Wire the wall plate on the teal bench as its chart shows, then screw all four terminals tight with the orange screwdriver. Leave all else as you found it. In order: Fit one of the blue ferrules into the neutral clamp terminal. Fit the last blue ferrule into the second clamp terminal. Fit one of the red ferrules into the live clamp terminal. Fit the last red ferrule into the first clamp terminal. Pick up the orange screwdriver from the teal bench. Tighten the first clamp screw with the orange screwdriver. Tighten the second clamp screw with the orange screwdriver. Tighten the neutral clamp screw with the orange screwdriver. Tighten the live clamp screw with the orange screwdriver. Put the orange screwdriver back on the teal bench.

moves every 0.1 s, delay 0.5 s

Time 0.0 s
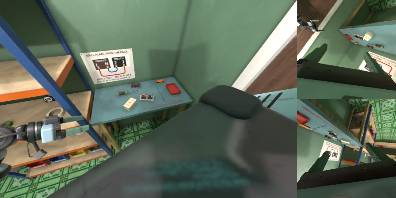C545 R569620332427554542480542412110e614593232 L429593306573543553432537563110e382592203 E467546

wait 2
L501497501500499498500
L503494502501498495500
L505490503502497492500e502503498
L506485504502496488500e502503497
L506481506502495485500e502504497
L505477507502494482500e504506497
L503474508502492479500e505507495
L500470508502491476500e505507494
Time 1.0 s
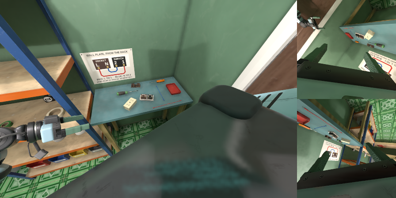C545 R569620332427554542480542412110e614593232 L430591306574539555433540562110e382593202 E467546

L495469508501490473500e506509493
L489469509500488471500e507510493
L483470509499487468500e508510492
L476474509498487466500e508510491
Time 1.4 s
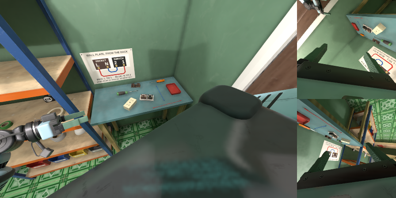C545 R569619332427554542480542412110e614593232 L433582309576519562439553559110e384595201 E467546

L469478508496486465500e509510491
L463486508494485464500e510511490
L458495506493485462500e510511490
L455505505491485462500
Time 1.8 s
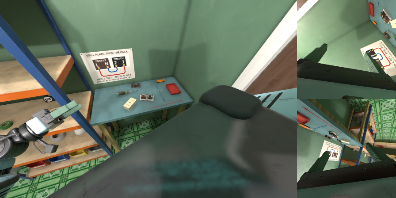C545 R570619332427554542480542412110e614593232 L429569312566488574457575551110e386598198 E467546

L455515503489485462500
L457524500488485462500
L460535497486485462500
L464542493485486464500e510508489
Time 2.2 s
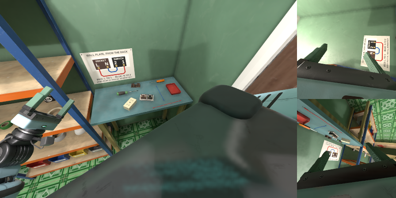C545 R569620332427554542480542412110e614593232 L415561316536465587494592539110e389602195 E467546

L471547490484487466500e511509489
L479552488483488467500e511508490
L485553485483489468500e509506491
L492552483484490469500e508505492
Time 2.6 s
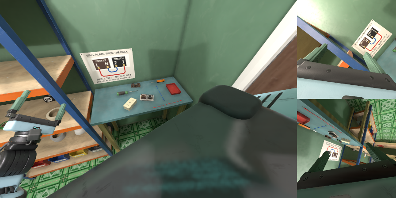C545 R569619332427554542480542412110e614593232 L396569316496471596541587528110e394606190 E467546

L498550482484491471500e508505493
L503545482485493474500e507504495
L506540482486494476500e505503496
L509535483487495478500e504503498
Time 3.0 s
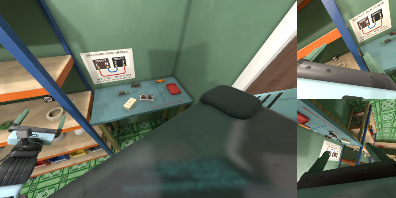C545 R569619332427553542480543412110e614593232 L384590312471504596576562520110e398610185 E467546

L510528485488496481500e504502499
L510522487490496484500
L509517489492497488500
L508514491494498491500
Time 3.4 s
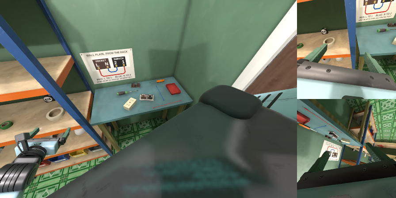C545 R569620332427554542480542412110e614593232 L384611304469538587593529520110e401612182 E467546

L505508494496499494500
L502503497498500497500
hold
L500500500
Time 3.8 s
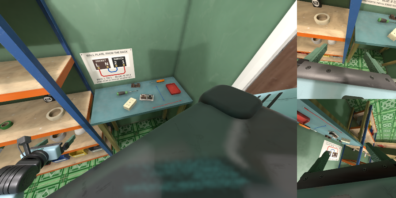C545 R569620332427554542480542412110e614594232 L388623298478559578597506523110e403613181 E467546

hold
hold
R495500500506496499494 L503502502497498501494
R488501500512491498482 L505503504495496503482
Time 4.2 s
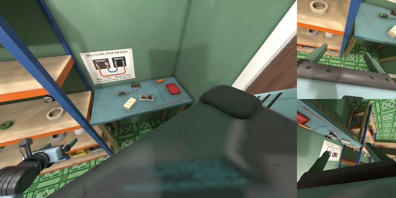C545 R569620332427554542480542412110e614593232 L390626296481564574597500524110e404613180 E467546

R482502501519486497500 L507503505492493505500
R478502501524482495485 L508501505490490505487
R477503501527482494500 L508498503490489504500
R477503501528483494488 L507495500490489502488
R476503501529484493500 L506494497489491498500
R476504502529485491488 L506494495488493494488
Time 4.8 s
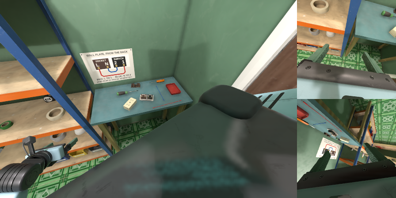C545 R567620332425551542487550415095e612595233 L391627296478566571596503527094e405614183 E467546

R475505502529485490500 L508496492488498490500
R474506502529485490488 L508498490490503486488
R473507501528486489500 L508499490493508485500
R471508501528486488488 L507499491496511485488
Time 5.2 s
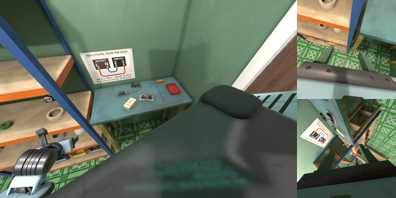C545 R557621332418541539511579440068e606603234 L395626297465575556591513540069e409617196 E467546

R467509502527485487500 L507499491499512486500
R464510503526485486490 L507498493502513487490
R460511503526484486500 L507497494506514488500
R455511502525483485500 L506497494508513490500
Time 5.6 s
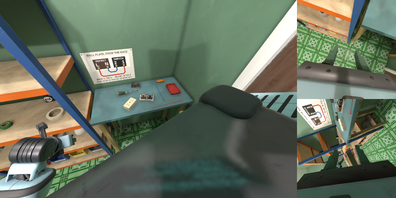C545 R546623333414536536532593484044e599609237 L398624294474587542591507541045e409616204 E467546

R450510502523482484500 L506498495511512492500
R446508502522481483500e488512537 L507500497514512495500
R444506502521481483500e482512541 L507506499515510501500
R443503502520482482500e477511545 L508511501515506507500
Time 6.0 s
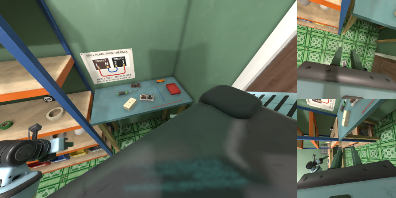C545 R532627334413538532548582531022e595613242 L401623291501591542596488524022e408615202 E467546

R444500502520483480500e472509548 L511514502514504512500
R447501501520484480500e467507546 L513518502511503514500
R459498502517488484500 L511513503508501512500
R473498502512492488500 L509509502505500509500
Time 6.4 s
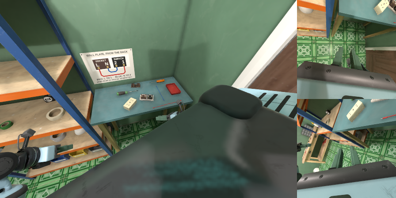C545 R510631334415548523549552570022e591617254 L404622288520581554597475502022e409617193 E467546

R487498501506496493500 L506504501503500505500
hold
L500500500
L499500500500500500500
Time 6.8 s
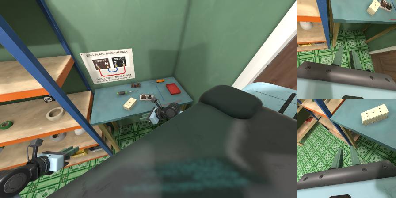C545 R485632335426564519536514592022e579622274 L408629289513572568599491491022e417620182 E467546

B501500499
L500500500 B506496492
B515490478
B526483462
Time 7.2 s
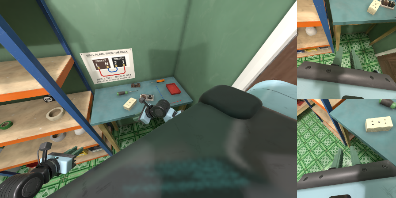C545 R478631335432570522530500595022e572622281 L411631290507569572600500491022e420621179 E467546

B536477449
B542471439
B546468433
R501501500 B547467430
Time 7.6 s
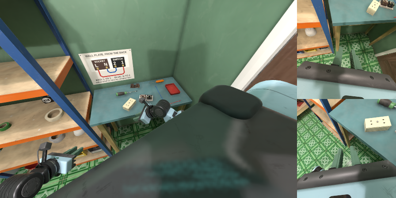C545 R478631336432570522530500595022e572622282 L411631290507569572600500491022e421621179 E467546

B546468431
B543471437
B537475446
B528481458
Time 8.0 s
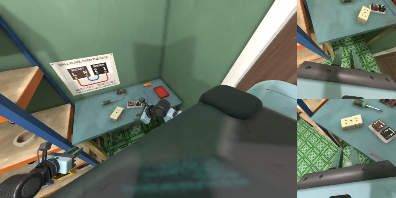C545 R478631335432570522530500595022e572622280 L411631290507569572600500491022e422621174 E467546

B518488472
B508495488
hold
hold
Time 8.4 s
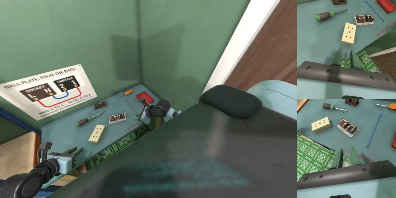C546 R478631335432570521530500595022e572622279 L411631290507570572600500491022e422621175 E467546

hold
hold
hold
hold
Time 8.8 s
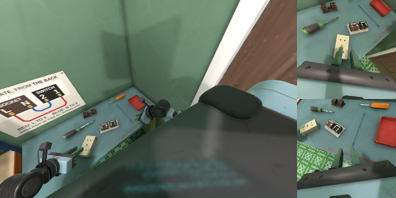C546 R478631335432570521530500595022e573622281 L411631290507570571600500491022e420621179 E467546

hold
E501500
E516501
E545504
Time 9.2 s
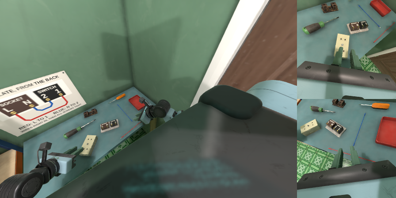C545 R478631335432570522530500595022e573622281 L411631290507569572600500491022e420621179 E467546

E579507
E605509
E614510
E605509
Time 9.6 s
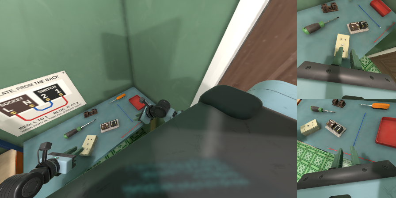C545 R478631335432570522531500595022e573622281 L411631290507569572600500490022e420621180 E467546

E578507
hold
hold
hold
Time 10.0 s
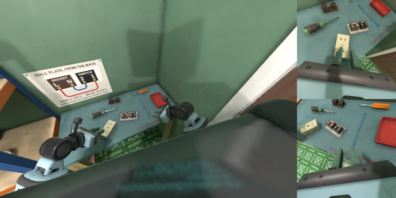C547 R515631337443570543560500580022e587621254 L437630316530569565591500458022e409620209 E486547

hold
hold
hold
hold
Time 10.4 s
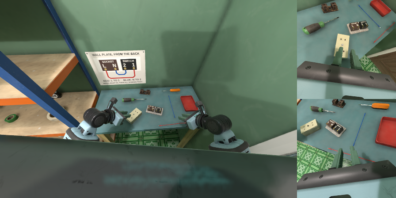C549 R549630327459570559582500557022e591621226 L469630332550569552573500431022e408620239 E505549

R499504516500504500500
R498508532500507500500
R497511545500510500500
R498514551501512500500
R498515553501513500500
R497514553501513500500
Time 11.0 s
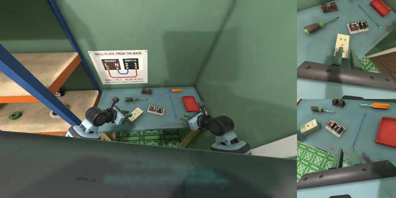C549 R550630327461570560583500555022e591621225 L470630333550569552572500430022e408620241 E505549

R497514554501513501500
R498514553500513501500
R499514553500513500500
R498514553501513500500
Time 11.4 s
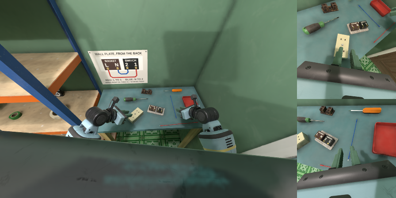C549 R549636347470569566591500542022e582621238 L470630333550569552572500430022e408620240 E505549

R498514550501512500500
R498512545501511500500
R498509534500509500500
R499506522500506500500
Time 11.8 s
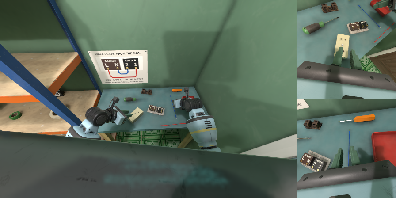C549 R547642370482569570597501524022e571618255 L470630333550569552572500430022e408620240 E505549

R501503511
hold
R500500500500501500500
hold
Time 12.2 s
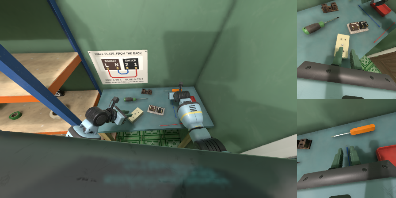C549 R546648391494568573600500508022e561607273 L470630333550569552572500431022e408620240 E505549

hold
hold
hold
hold
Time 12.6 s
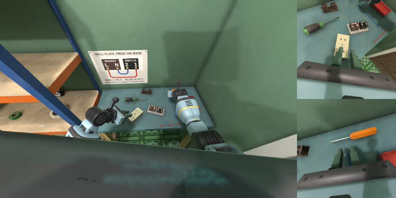C549 R546649395497568573600500504022e558601279 L470630333550569552572500430022e408620240 E505549

R500501499
hold
hold
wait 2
R501500501e508499501
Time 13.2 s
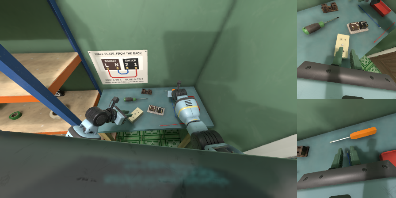C549 R546649395497568573600500503022e558601279 L470630333550569552572500430022e408620240 E505549

Re515498503
Re517497503
R500499500e516496503
Re515496503
Re515495504
Re515494505
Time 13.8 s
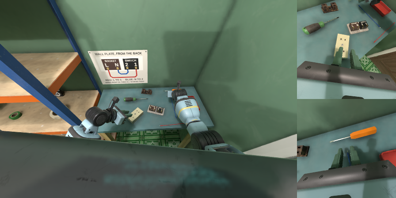C549 R546649395497568573600500503022e559601279 L470630333550569552572500430022e408620240 E505549

Re514493505
Re513492505
R501500500e512491505
Re508493504
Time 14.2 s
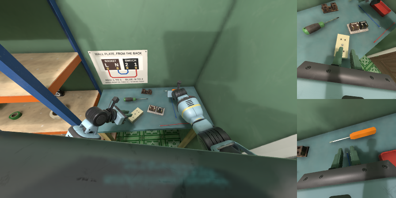C549 R546649395498568573600500503022e566600281 L470629333550569552572500430022e408620240 E505549

R501500500500500500500
hold
hold
R498509498500499500500
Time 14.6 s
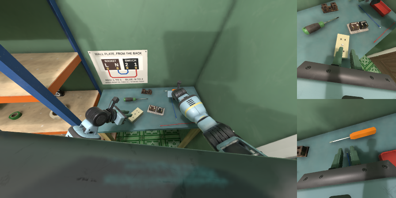C549 R546649395497568573600500503022e572597283 L470629333550569552572500430022e408620240 E505549

R497518497500498500500
R497519497500498500500
R498513498500498500500
R499508498
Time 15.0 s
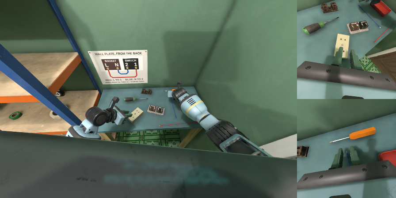C549 R546649395497568573600500503022e574595284 L470630333550569552572500430022e408620241 E505549

hold
hold
hold
R501500499499500500497
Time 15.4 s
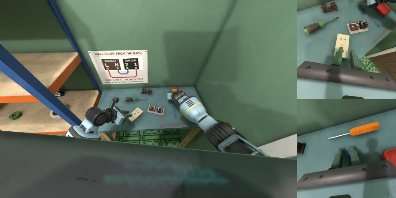C549 R545655394496568573600500506022e572596284 L470630333550569552572500430022e408620240 E505549

R500499499499500500492
R500499498500500500500
R499500499
R500501500
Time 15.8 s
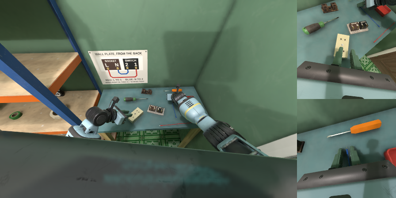C549 R545656394495568573600500507022e571596284 L470630333550569552572500430022e408620241 E505549

hold
hold
R500500500500500500486
hold
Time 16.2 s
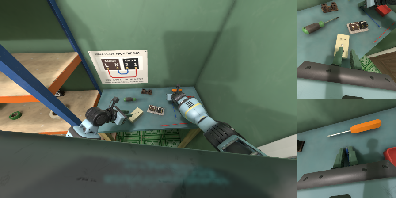C549 R545656393495568573600500507014e572597283 L470630333550569552572500430022e408620240 E505549

hold
hold
hold
hold
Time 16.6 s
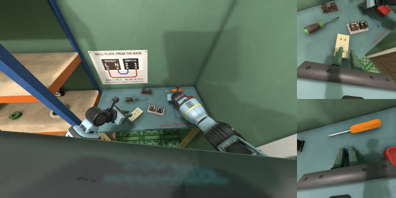C549 R545656393495568573600500507012e572597283 L470630333550569552572500430022e408620241 E505549

R499484499 L514504509500509500494
R499466498 L529509518500518500489
R498452497 L539513525500524500500
R496445495e521493501 L544515528500527500497
R493441490500501500500 L545515529500528500500e528487556
R489444485 L544514527500528500494e535483555
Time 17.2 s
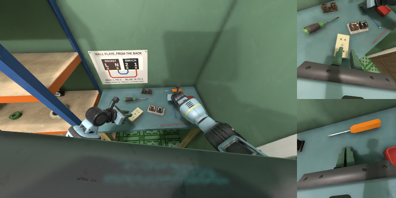C549 R545656393495568573600500507004e572597283 L471630333551569551571500429022e408620241 E505549

R485452479499501500500 L539513524500526500500
R482457475500502500500 L534511522500523500500
R478467470500503500500 L529511519500520500500
R473476463500503500500 L526509517500517500500
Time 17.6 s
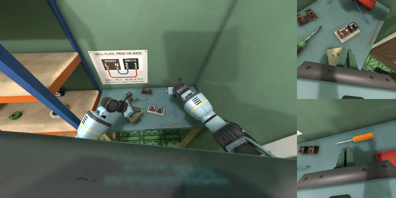C549 R544633391496568573600500506004e580596282 L488635345566569529540500409007e412616260 E505549

R469485457499503500500 L522509514500514500500
R466495453499504499500 L515512508500509500500
R464504451500504499500 L509515503500504501500
R463512451500505500500e480518487 L505515501
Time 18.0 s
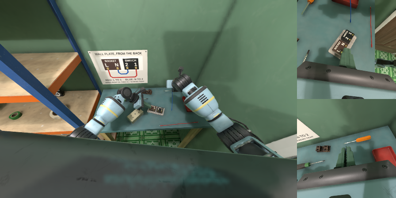C549 R537613381497568573600500504004e584595282 L504641355572569503504500400000e427608282 E505549

R465520454500506500500e478518485 L503510500
R468532463500507500500e476519482
R474545475500507500500e478518481
R485554493500507500500e484514483
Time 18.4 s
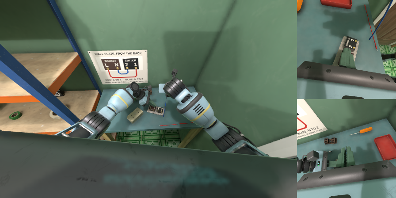C549 R524608362501568573600500499004e580599279 L513645360572569490486500401000e442596295 E505549

R494557506500508500500e487510488
R498554513500508500500
R500546515500508500500
R500531514500507501500
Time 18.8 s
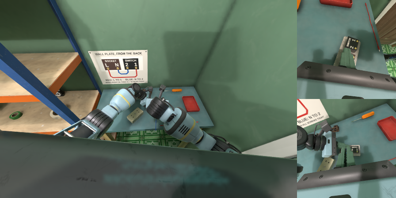C549 R510618344508568573599500490004e571608273 L514647361572569490485501401000e446594297 E505549

R500518510500505501500
R501508506
hold
hold
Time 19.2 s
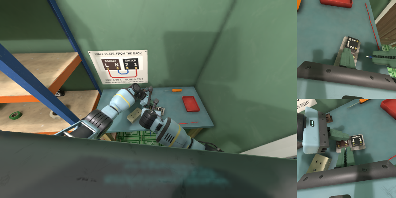C549 R507642346517568571597499478004e564612266 L514647361572569490485501401000e445594296 E505549

hold
hold
hold
R500499502
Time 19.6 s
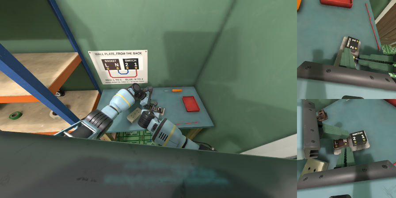C549 R507649349521568570596500472004e559612266 L514647361572569490485501401000e445594296 E505549

hold
hold
hold
R500501501500500500500
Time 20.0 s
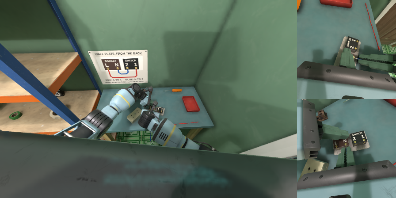C549 R507649349520568570596500472004e559612266 L514647361572569490485501401000e445594296 E505549

R500503499499499500500
R500504499
R500504500
R500503501
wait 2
